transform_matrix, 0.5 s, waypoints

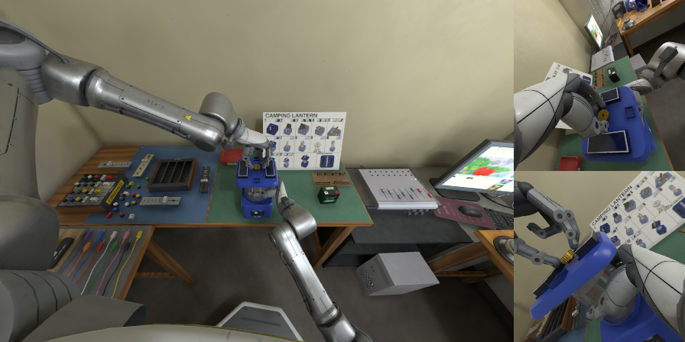R 562 76 165, 29 94 -20, 96 -29 0, 88, tips 10 0 134, 25 104 136, 7 104 136, -11 105 131. L 563 71 262, -1 1 -100, -46 89 1, 27, tips 15 -29 134, 26 -72 135, 6 -73 135, -11 -45 65. Base. Head 8 46. Camera 134 13 680, 69 10 -72, 14 -99 0
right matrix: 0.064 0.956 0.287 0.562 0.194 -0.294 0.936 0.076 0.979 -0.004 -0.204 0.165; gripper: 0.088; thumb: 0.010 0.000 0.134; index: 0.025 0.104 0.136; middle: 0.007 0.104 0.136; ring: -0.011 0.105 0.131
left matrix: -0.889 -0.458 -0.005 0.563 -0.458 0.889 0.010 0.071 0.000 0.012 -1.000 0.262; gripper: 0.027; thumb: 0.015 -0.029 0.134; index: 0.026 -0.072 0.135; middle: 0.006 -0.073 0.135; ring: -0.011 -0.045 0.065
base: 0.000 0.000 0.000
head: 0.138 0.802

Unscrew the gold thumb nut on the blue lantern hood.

right matrix: 0.062 0.956 0.287 0.562 0.193 -0.294 0.936 0.076 0.979 -0.003 -0.203 0.165; gripper: 0.073; thumb: 0.005 0.025 0.134; index: 0.024 0.097 0.137; middle: 0.007 0.095 0.136; ring: -0.011 0.100 0.132
left matrix: -0.985 0.172 -0.002 0.565 0.172 0.985 0.005 0.071 0.003 0.005 -1.000 0.264; index: 0.026 -0.071 0.135; ring: -0.011 -0.044 0.069
